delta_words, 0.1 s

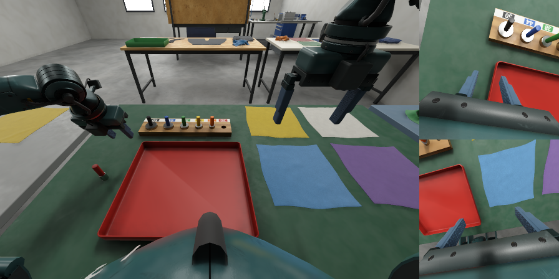R 201 172 253, 0 100 0, 100 0 0, 110. L -286 312 359, 0 93 37, 100 0 0, 48. Base. Head 0 43. Camera 431, 0 68 73, 100 0 0

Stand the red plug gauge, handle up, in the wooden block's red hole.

R right 0 tipaway 0 L left 26 down 2 near 34 tipaway 1 B500500500
